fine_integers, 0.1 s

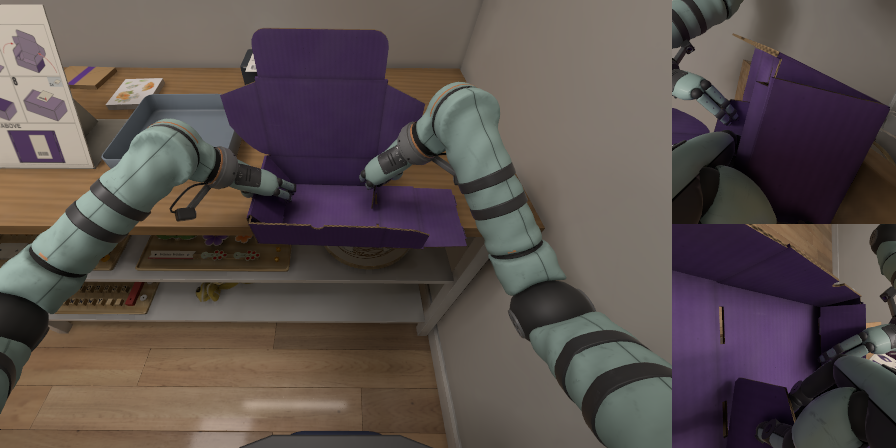R 592 -74 892, 55 3 -84, -33 93 -18, 0, tips 19 34 103, 17 44 105, 4 36 103. L 575 126 867, 46 -3 -89, 3 100 -2, 36, tips 13 -20 104, 18 -69 105, 3 -67 105. Base. Head 0 40. Camera 188 1 1284, 61 0 -79, 0 -100 0
59179,-7359,89210,-4990,25172,-1024,0,1876,3449,10287,1720,4366,10480,376,3630,10294,57487,12567,86729,361,26635,-395,3572,1346,-1960,10386,1760,-6899,10510,324,-6685,10532,0,0,0,19,6994

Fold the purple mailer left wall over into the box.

59186,-7389,89162,-4966,25177,-1019,0,1508,6678,8266,1503,1889,8955,472,2725,9681,57824,12600,86305,365,26206,-387,3624,1346,-1860,10386,1760,-6999,10510,324,-6785,10532,-10,3,0,26,6993
